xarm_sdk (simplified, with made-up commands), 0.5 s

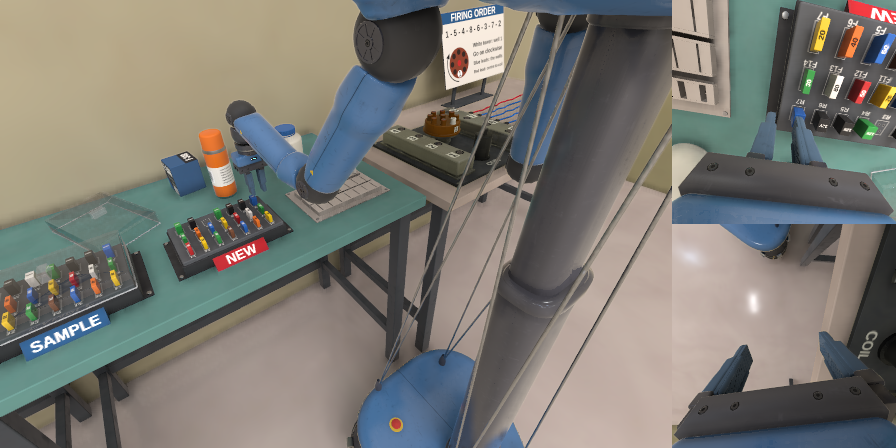R 211 -555 47, 0 0 -100, 97 24 0, 94. L 595 280 93, 1 0 -100, 0 100 0, 25. Base. Camera -300 568 614, 68 -42 -60, -56 -82 -6
right.set_servo_cartesian([211.2, -554.7, 47.4, 179.8, -0.1, 103.7])
right.set_gripper_position(850)
left.set_servo_cartesian([594.8, 279.7, 93.5, 179.9, 0.7, 179.9])
left.set_gripper_position(226)
base.move(0.0, 0.0, 0.0)

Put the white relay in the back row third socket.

right.set_servo_cartesian([211.6, -554.7, 46.9, 179.8, -0.2, 103.7])
left.set_servo_cartesian([596.9, 157.8, 92.7, 179.9, 0.7, 179.5])
base.move(-0.1, 0.0, 0.0)
